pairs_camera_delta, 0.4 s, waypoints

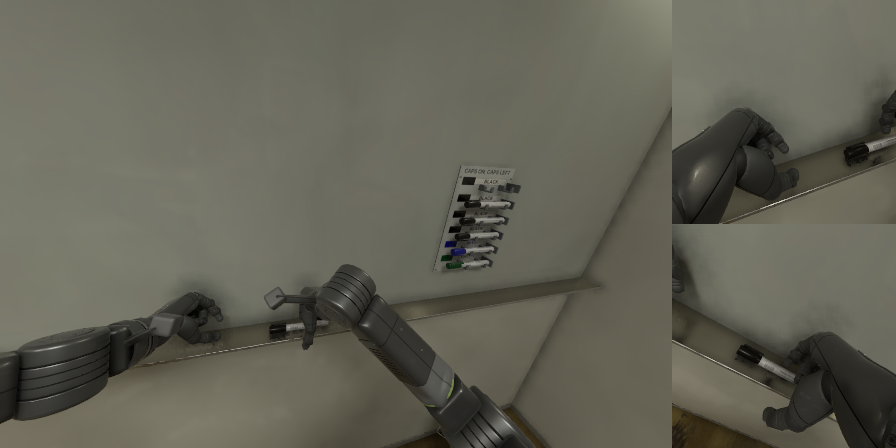R -71 231 498, -25 89 39, -24 -45 86, 39, tips 15 9 125, 14 84 126, 6 43 74, -10 40 66, -21 39 60. L -246 210 461, 36 63 69, 24 65 -72, 12, tips 15 -28 124, 15 -66 125, 7 -44 74, -10 -40 66, -21 -39 60. Base. Head -17 6. Camera 1232, 8 -93 -35

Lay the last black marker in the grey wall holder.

R: position x=+0 y=-2 z=+4 rotation rx=+0.2 ry=+0.0 rz=+0.0 grip=-4 thumb thumb_x=+0 thumb_y=+5 thumb_z=+0 index index_x=+1 index_y=-4 index_z=+0 middle middle_x=+0 middle_y=+0 middle_z=+0 ring ring_x=+0 ring_y=+0 ring_z=+0 little little_x=+0 little_y=+0 little_z=+0 | L: position x=+0 y=+0 z=+0 grip=+1 thumb thumb_x=+0 thumb_y=+0 thumb_z=+0 index index_x=+0 index_y=+0 index_z=+0 ring ring_x=+0 ring_y=+0 ring_z=+1 little little_x=+0 little_y=+0 little_z=+0 | base forward=+0 left=+0 turn_left=+0.0
